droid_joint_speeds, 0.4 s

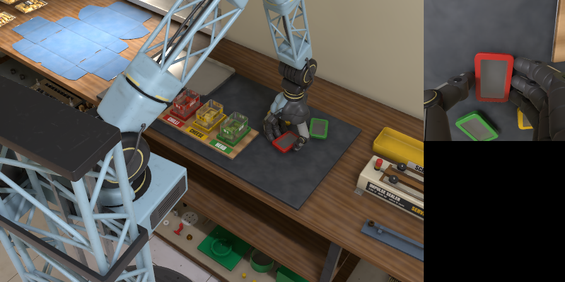R joints 23 44 5 113 -8 24 -84, 627 -193 37, 0 0 -100, 30 95 0, 55, tips 0 -42 176, 30 37 178, 0 37 178, -30 37 179. Torso joints 488. Base. Camera -445 -563 1119, 61 37 -70, 52 -86 0

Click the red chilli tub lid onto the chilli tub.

[0.01, -0.03, 0.01, 0.01, 0.00, 0.03, 0.00, 0.74, 0.000, 0.013, -0.003, 0.000, -0.009, -0.003, 0.000, -0.010, -0.002, 0.000, -0.005, -0.002, 0.000, 0.000, 0.000, 0.000]
